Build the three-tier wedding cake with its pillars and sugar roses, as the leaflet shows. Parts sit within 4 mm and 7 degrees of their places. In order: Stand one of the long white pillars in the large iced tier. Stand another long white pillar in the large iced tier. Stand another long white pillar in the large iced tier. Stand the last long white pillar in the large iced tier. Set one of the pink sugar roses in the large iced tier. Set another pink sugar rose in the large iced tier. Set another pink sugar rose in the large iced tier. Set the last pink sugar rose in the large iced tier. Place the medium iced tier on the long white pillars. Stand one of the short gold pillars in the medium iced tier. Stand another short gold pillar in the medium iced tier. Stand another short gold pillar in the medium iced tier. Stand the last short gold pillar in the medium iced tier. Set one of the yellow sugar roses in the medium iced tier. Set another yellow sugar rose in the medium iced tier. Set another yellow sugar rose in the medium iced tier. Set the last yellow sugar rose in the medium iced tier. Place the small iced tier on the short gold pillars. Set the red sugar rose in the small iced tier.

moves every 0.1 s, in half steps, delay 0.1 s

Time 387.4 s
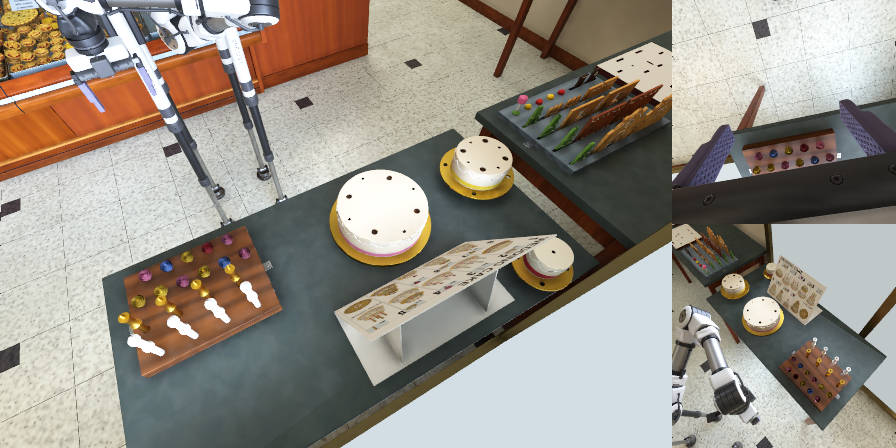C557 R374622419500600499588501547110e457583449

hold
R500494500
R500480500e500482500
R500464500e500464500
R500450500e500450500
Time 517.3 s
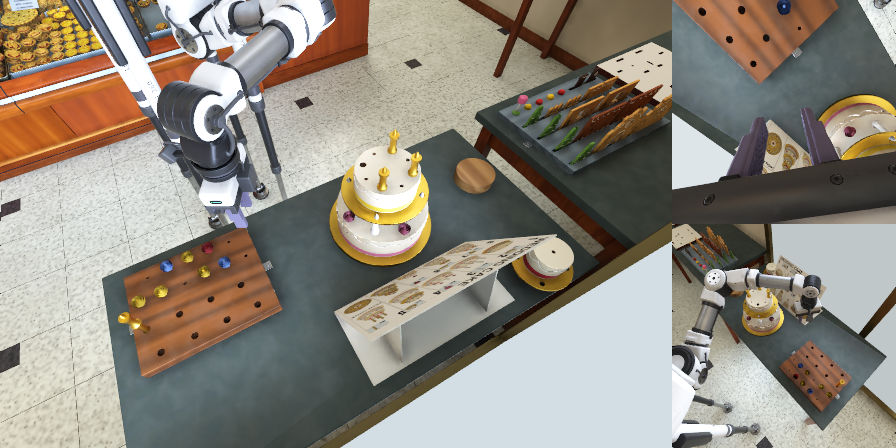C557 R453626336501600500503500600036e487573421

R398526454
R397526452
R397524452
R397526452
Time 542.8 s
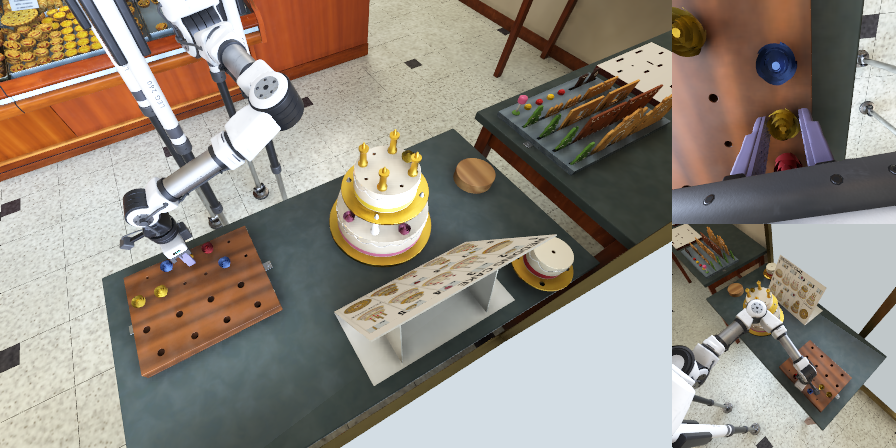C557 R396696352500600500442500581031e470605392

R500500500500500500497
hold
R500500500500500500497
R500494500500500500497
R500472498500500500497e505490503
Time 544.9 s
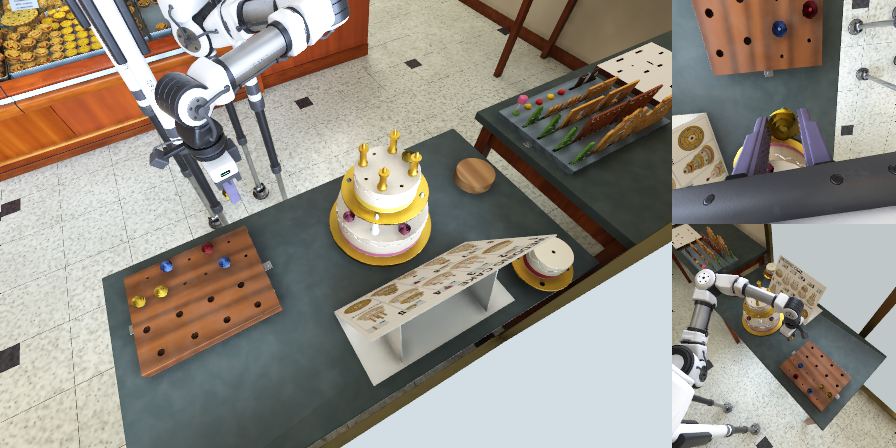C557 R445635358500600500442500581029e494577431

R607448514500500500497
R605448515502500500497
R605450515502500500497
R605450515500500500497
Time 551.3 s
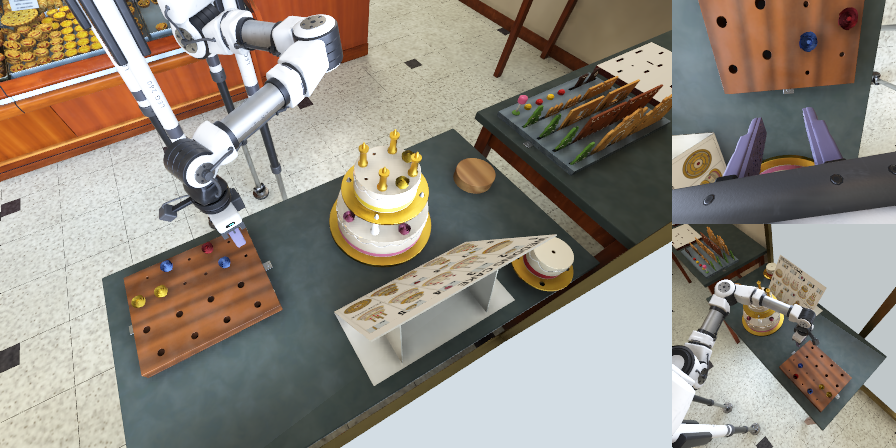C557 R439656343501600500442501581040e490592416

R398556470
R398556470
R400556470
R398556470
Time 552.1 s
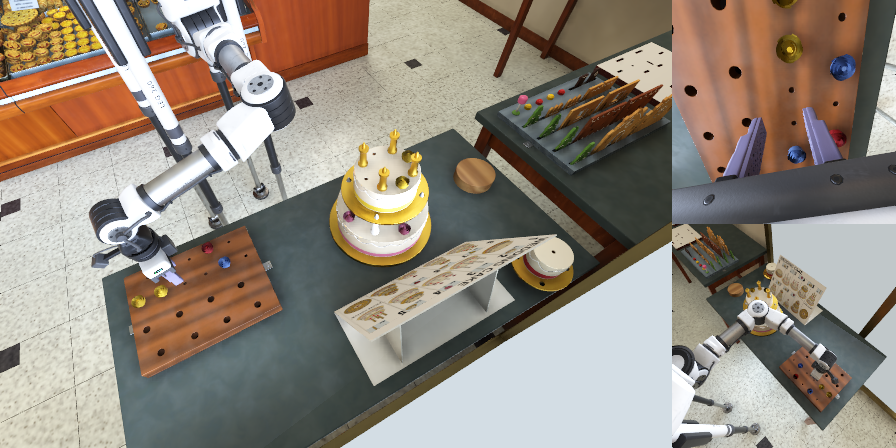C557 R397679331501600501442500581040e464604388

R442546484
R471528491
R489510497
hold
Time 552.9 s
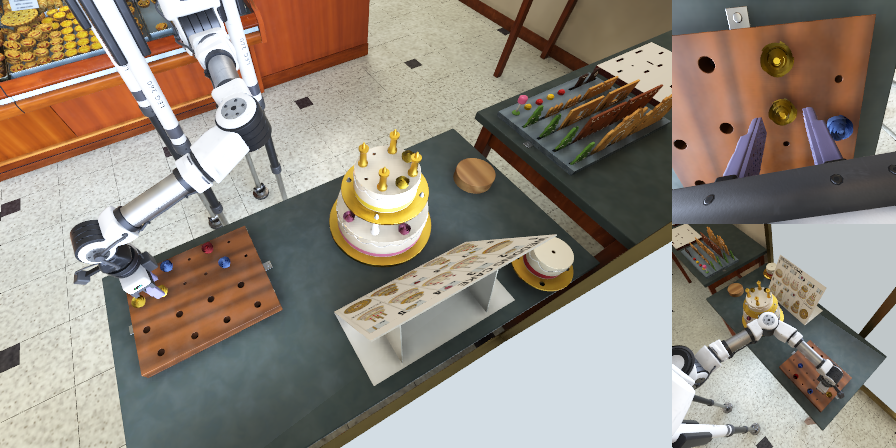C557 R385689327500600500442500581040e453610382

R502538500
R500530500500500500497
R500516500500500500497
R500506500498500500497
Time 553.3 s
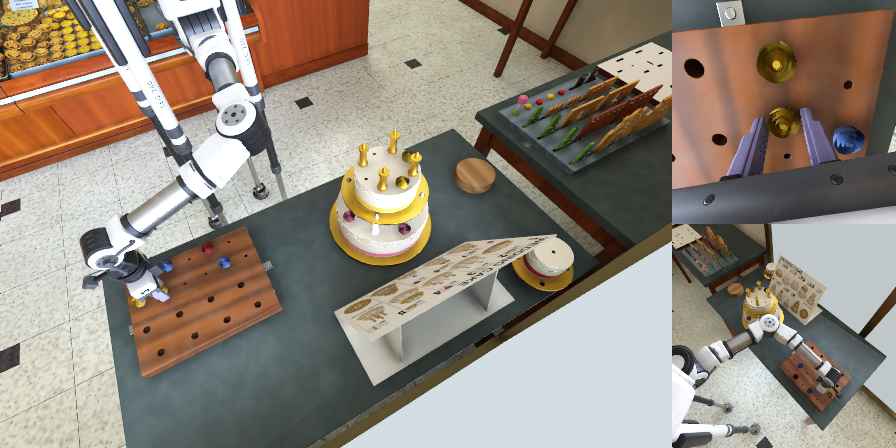C557 R385695327500600500442500581034e452613382

R500500500498500500497
R500500500500500500497
R500500500500500500497
R500500500500500500497
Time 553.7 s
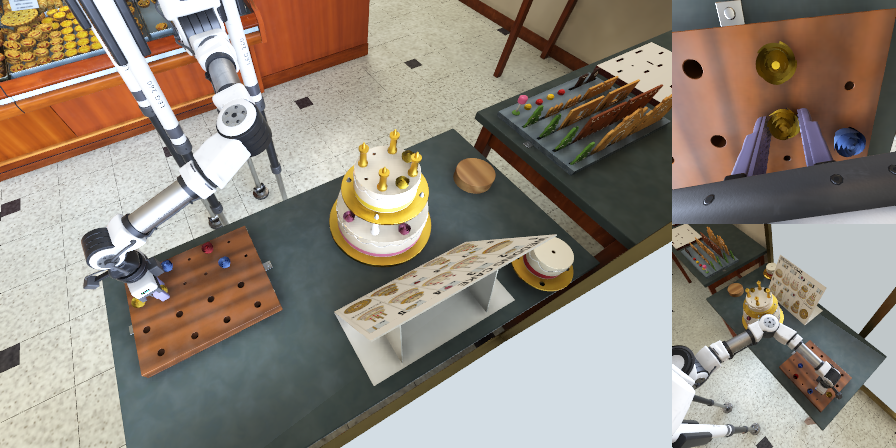C557 R385696327500600500442500581030e452614382

hold
R502496500500500500497
R500474500500500500497
R500446500500500500497
R504414501500500500497
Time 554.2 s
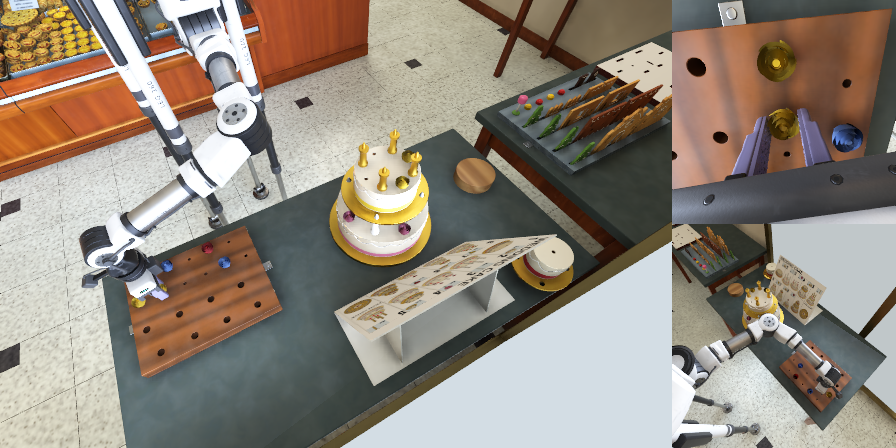C557 R385692327500600500442500581029e453613382

R514394507500500500497
R528388512500500500497
R540394521502500501497e546448528
R556402527502500501497e554454536
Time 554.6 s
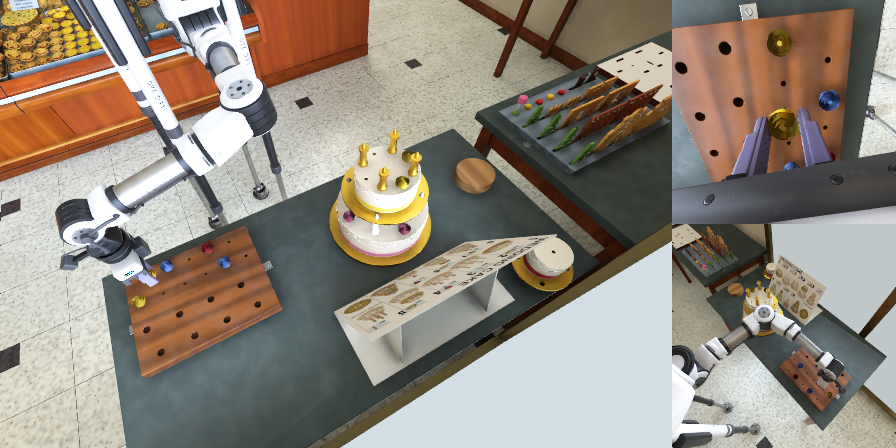C557 R389672329500600499442501581029e457602384

R568410534502500500497e563458546
R578422540500500500497e568458555
R583432543500500500497e567466560
R590440545502500500497e569468569
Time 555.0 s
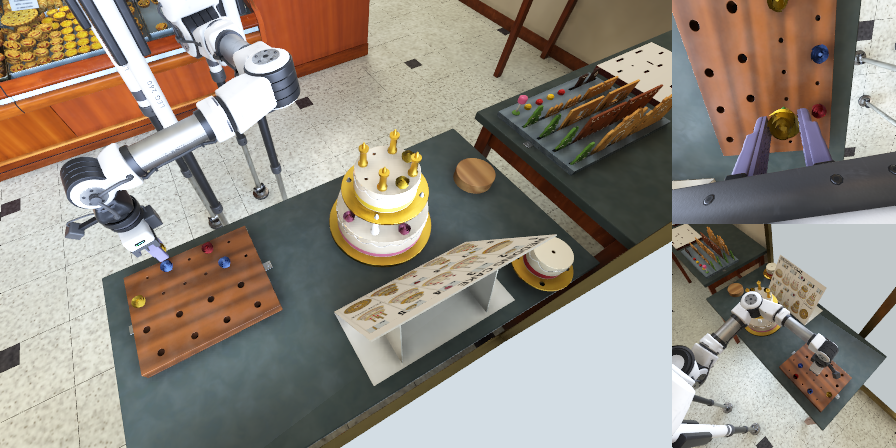C557 R403654336500600499442500581029e470593393

R594446546502500500497
R597454548502500500497
R597458550500500500497
R597460550500500500497
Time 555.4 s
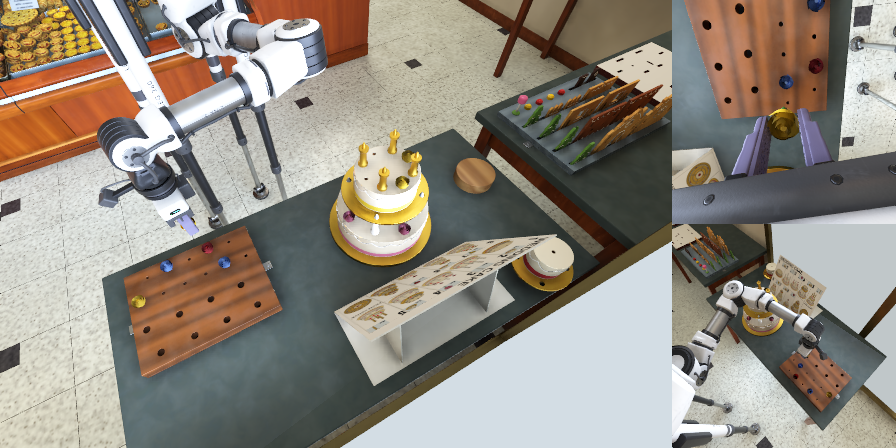C557 R425643347500600499442501581029e486586413

R600460551502500501497
R600460551502500501497
R600460551500500500497
R599460549500500500497
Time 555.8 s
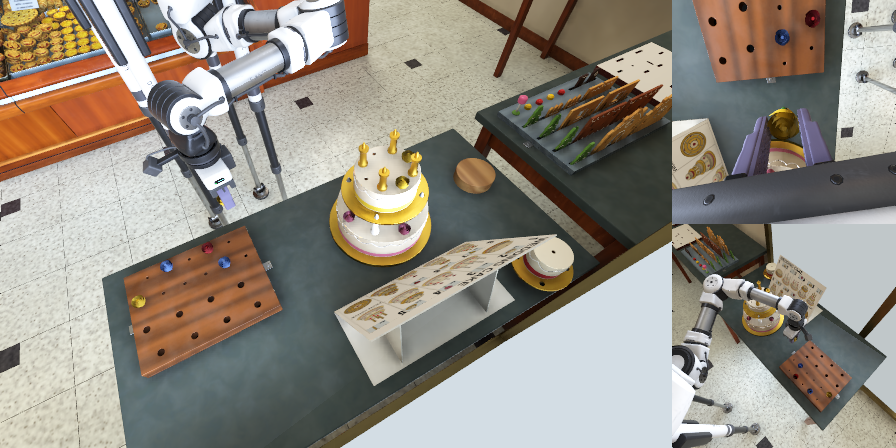C557 R442636356499600500442500581029e494584426

R600460551502500500497
R597460550502500500497
R598460552502500500497
R598460552500500500497
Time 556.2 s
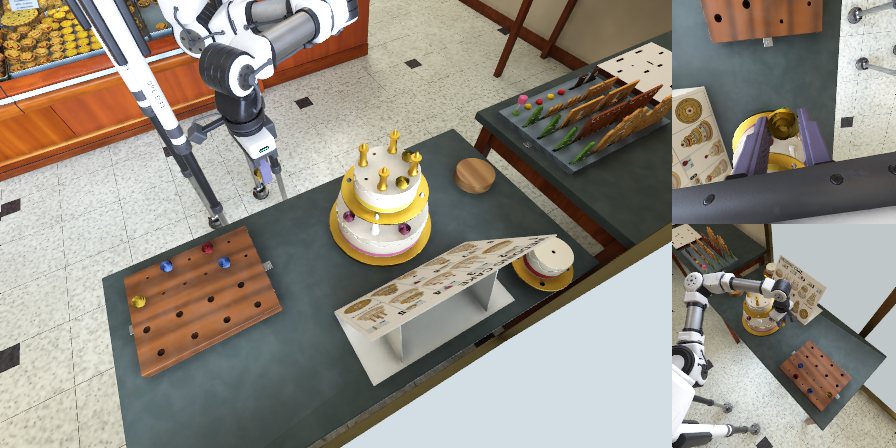C557 R462628366500600500442500582029e500582445

R600460551500500500497e502474580
R599460549500500500497e496468575
R599460549500500500497
R600464551500500500497
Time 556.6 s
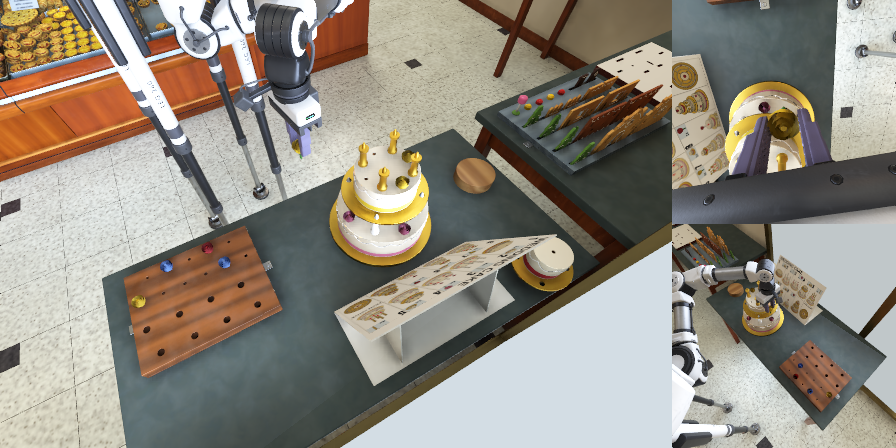C557 R482619376500600500442500582029e501578461

R602470553502500500497
R602480553502500500497e492486549
R602492553500500500497e488478550
R598516552500500500497
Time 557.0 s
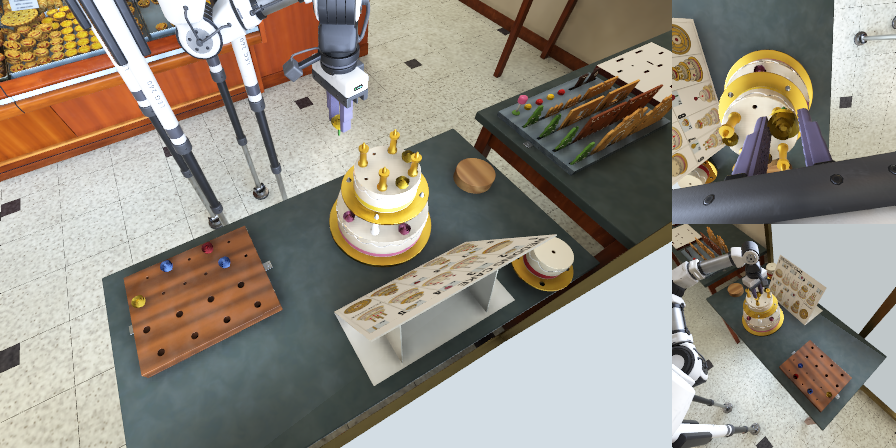C557 R503614386500600500442500582029e500577472

R590542547500500500497
R571574536500500500497
R550592525500498498497
R526588514
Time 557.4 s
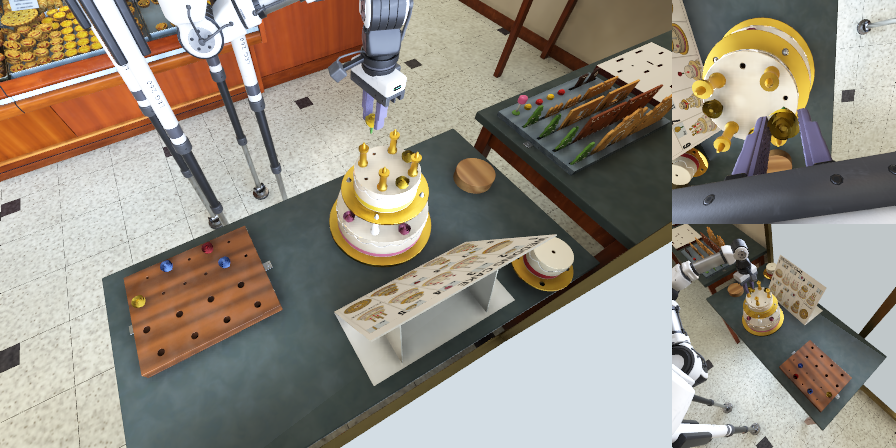C557 R520624395499600500442500582029e500580481

R512568505
R502538501
hold
hold
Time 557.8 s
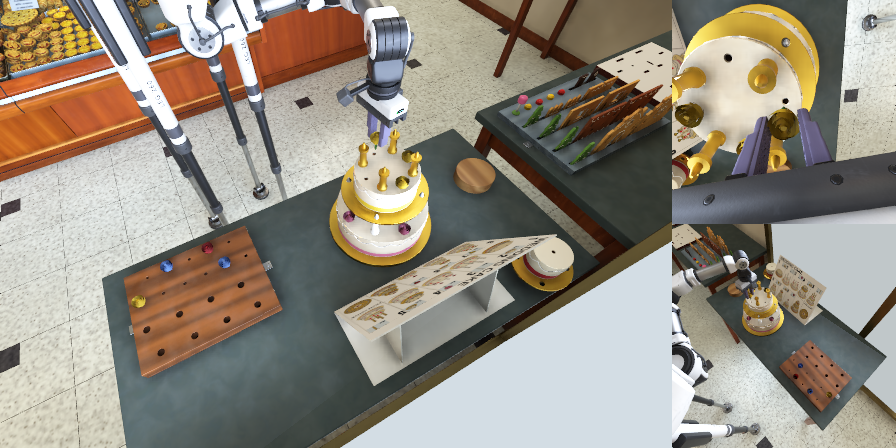C557 R522636396500600499442500581029e501587483

hold
hold
R498512500501500498500
R497524503502500493500
R497530503
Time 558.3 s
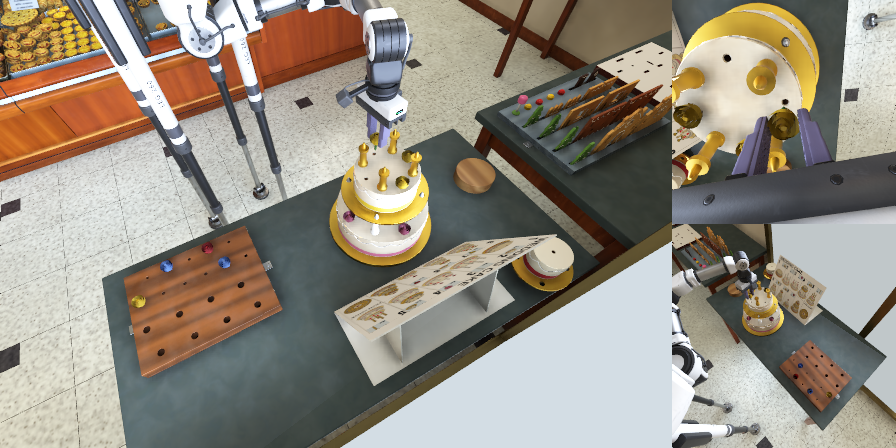C557 R522637396501600500442501581029e501588483

R498528500
R500526500
R500528500
R500524500
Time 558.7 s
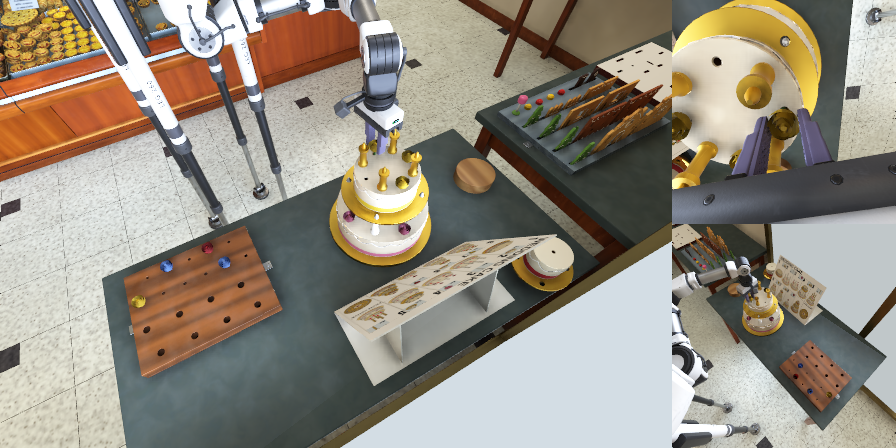C557 R522643396503600500442501581029e501590484

R500518500500500500511
R500510500
hold
hold
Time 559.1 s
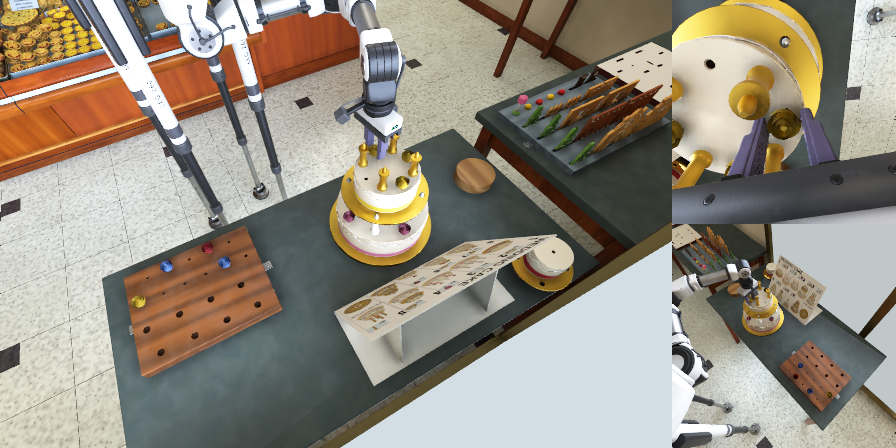C557 R522646396503600500442501581040e501592484

hold
hold
R500472498
R498442499
R493410496500498500500
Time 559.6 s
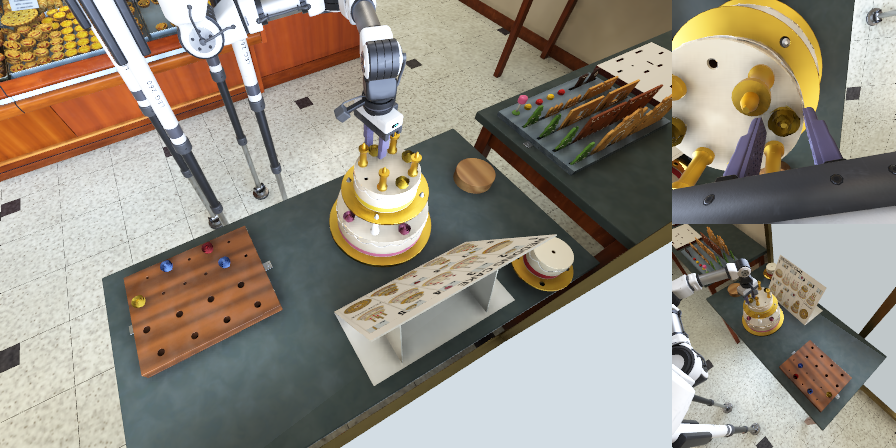C557 R522643396503600500442501581040e501591484

R483396492500496500500
R466392482500494500500
R445406471500494500500
R424436459500494502500
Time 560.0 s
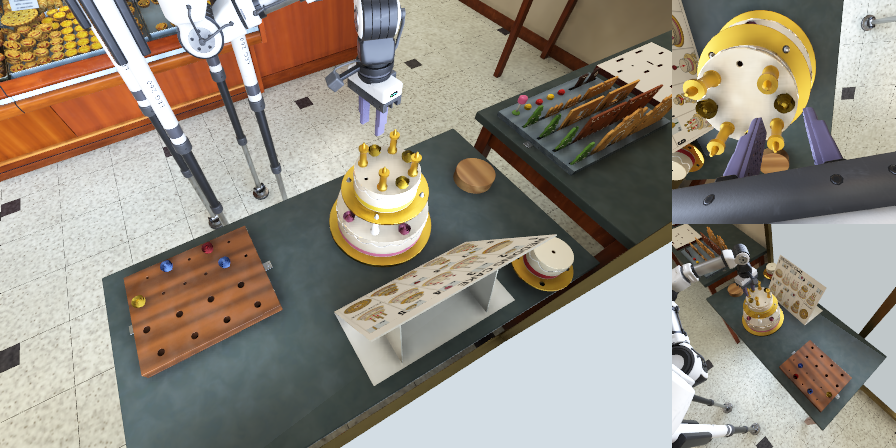C557 R517623394503600500439502579040e500581482

R407468451500494502500
R400500447499494502500
R398522445498494500500
R400538449
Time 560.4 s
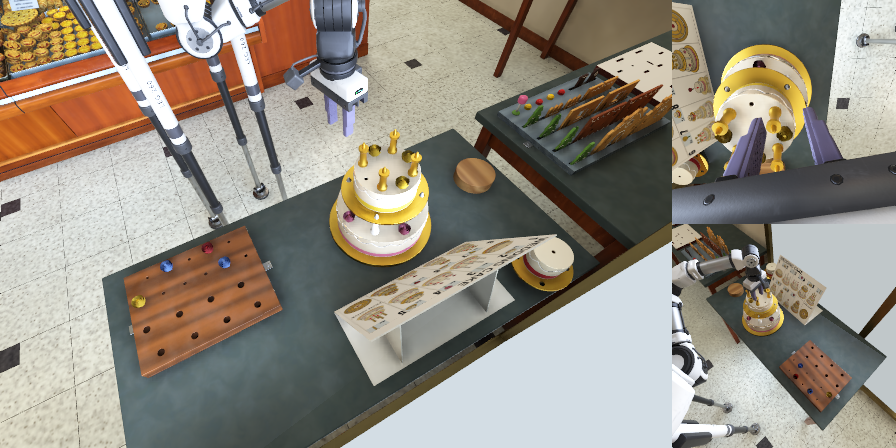C557 R498618384502600500436501577040e499574474

R403548450500496500500
R405552450500496500500
R405554450500496500500
R405552450500496500500
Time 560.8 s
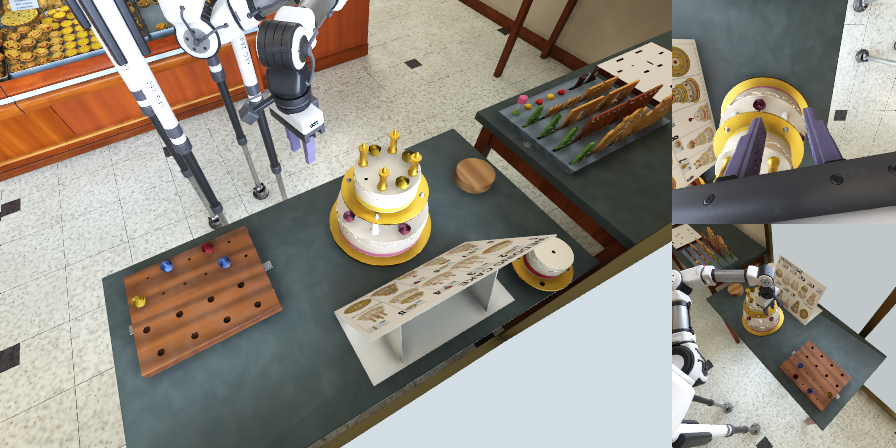C557 R478627374502600500434501575040e500575463

R405552450
R405552450498496500500
R405554452499496502500
R405552452499496502500
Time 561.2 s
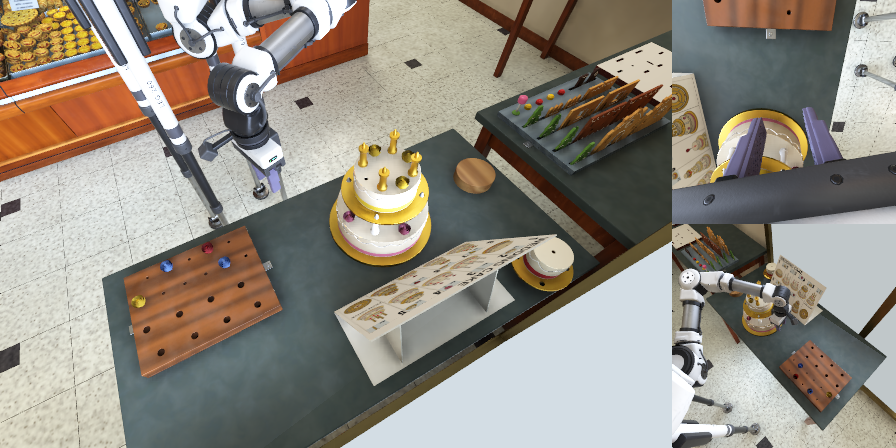C557 R459638364502600500431501573040e499576447

R405552452500496500500
R405552450
R405552450498496500500
R405552452498496500500
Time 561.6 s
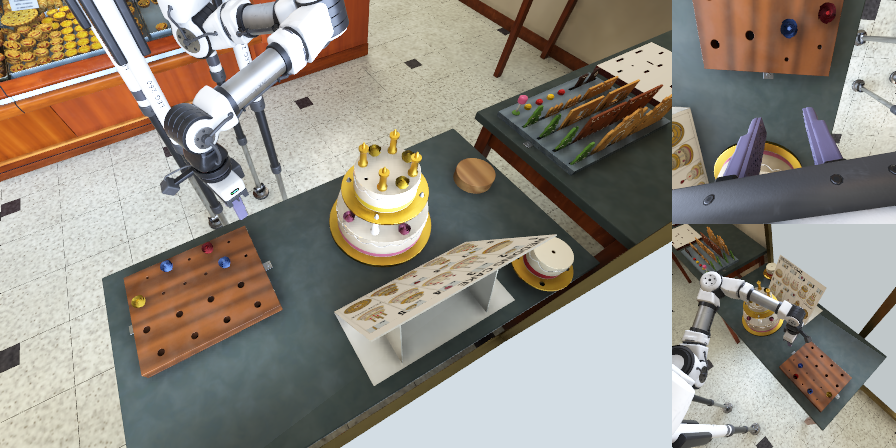C557 R439649355501600501430500571040e494580428

R405552452498496500500
R403554452500496500500
R405554450
R405552452498496500500
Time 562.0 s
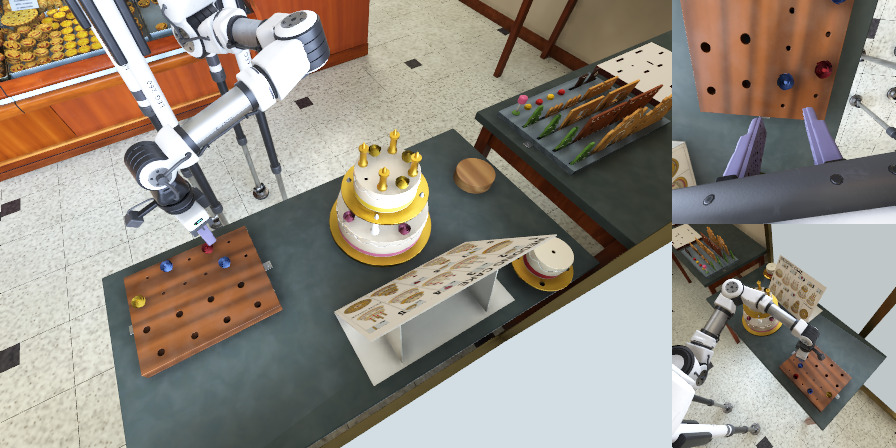C557 R420659345501600501427500569040e484585409

R405552452498496500500
R405552452498496500500
R405554452498496500500
R406554454498496500500
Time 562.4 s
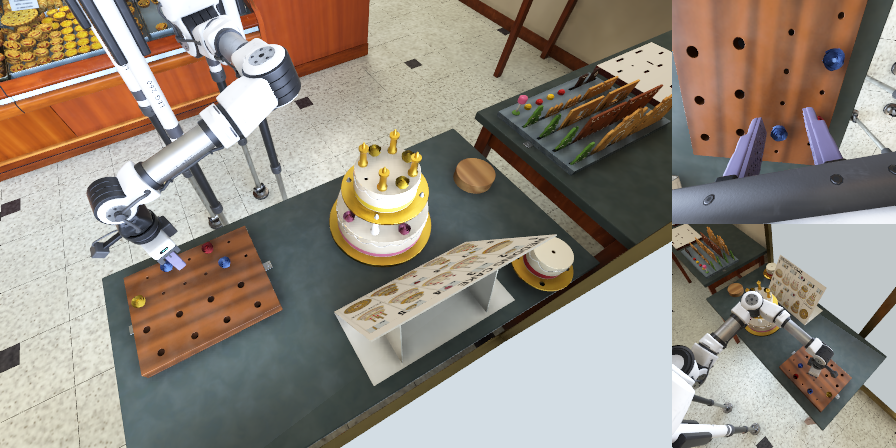C557 R401670335501600501426500567040e470592393

R406554454498496500500
R408556453500496500500
R412558454500496500500
R427552463
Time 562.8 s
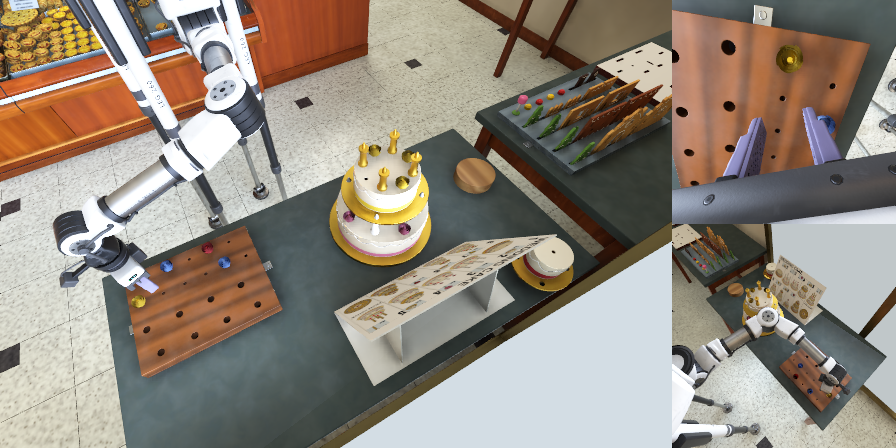C557 R382681326501600501424500565040e452600382

R448544474498498500500
R474526486
hold
hold
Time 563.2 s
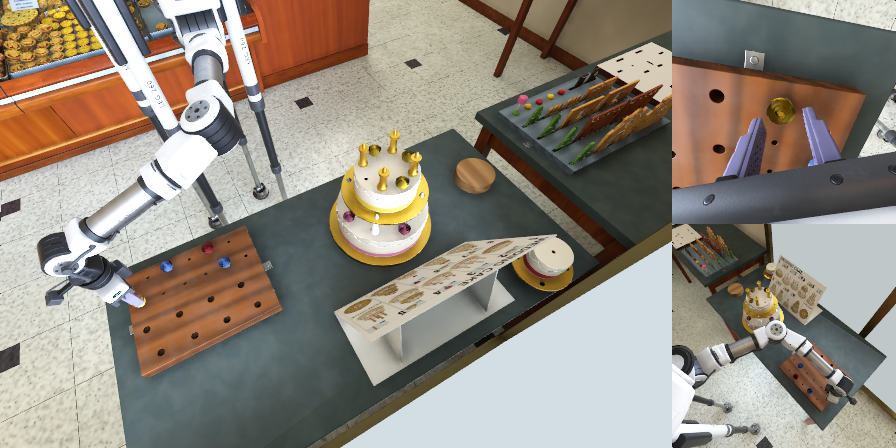C557 R372689321500600501423500564040e439607377

hold
hold
R500516498500500500497
R501530496500500500497
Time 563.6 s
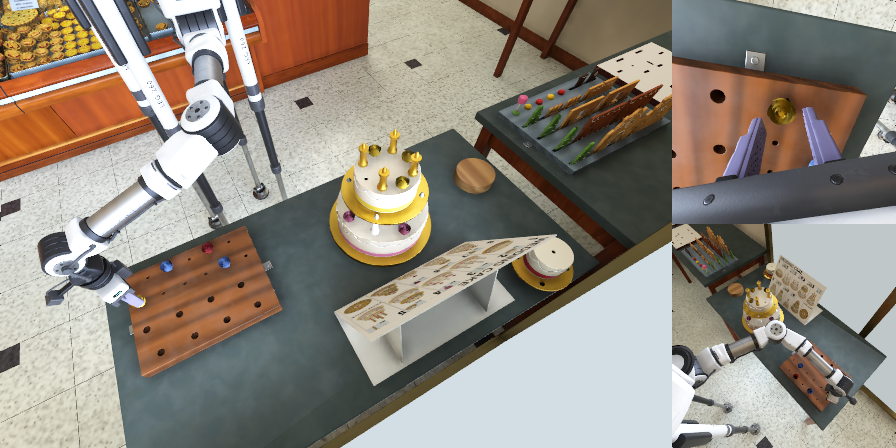C557 R372689321500600500423500564040e439607377

R501536498
R502528500
R500518500
R500506500500500500497
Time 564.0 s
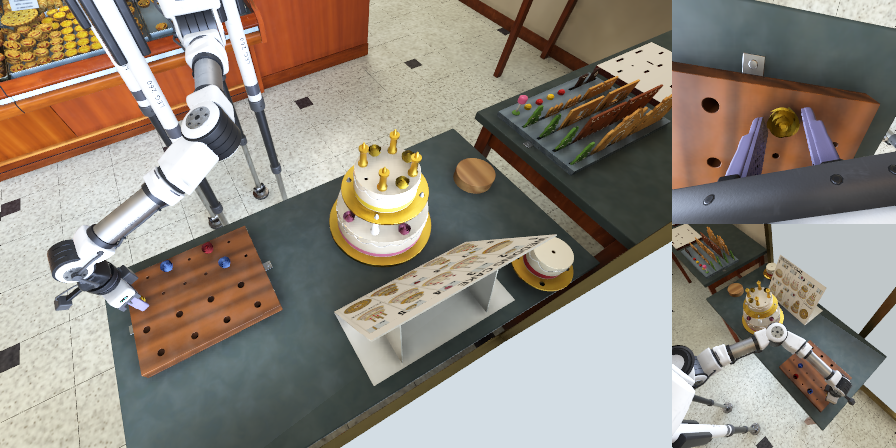C557 R373695321500600500423500564037e438610377

hold
R500498500500500500497
hold
R500500500500500500497
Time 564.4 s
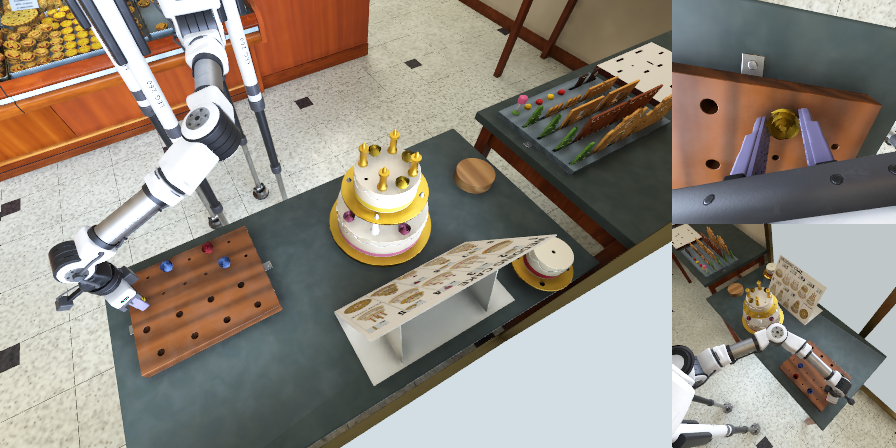C557 R373696320500600500423500564031e438611377

hold
R500500500500500500497
hold
R500496500500500500497
R500474500500500500497
R500444500500498500497
